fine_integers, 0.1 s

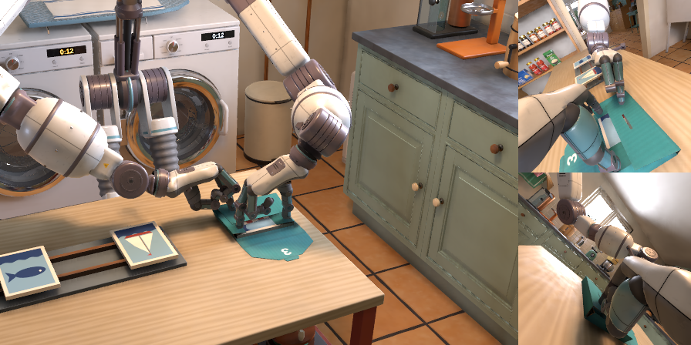R 626 60 39, 24 62 -75, 1 77 64, 0, tips 30 55 100, 26 60 154, 8 54 93. L 691 116 36, -12 1 -99, 0 100 1, 65, tips 21 1 153, 21 -116 154, 9 -54 93. Base. Camera 2026 -499 937, -80 36 -47, 39 92 4
62645,6010,3948,1300,27363,9877,0,2954,5451,9992,2582,5958,15358,806,5446,9301,69084,11608,3592,68,-30185,-180,6522,2099,71,15341,2069,-11558,15437,866,-5424,9273,0,0,0

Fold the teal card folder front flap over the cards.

62689,6041,3893,1299,27367,9871,0,2992,5530,9929,2582,5851,15357,803,5451,9303,69240,11745,4592,86,-30161,-30,7832,2199,1071,15241,2069,-12358,15437,869,-5428,9201,2,-18,0
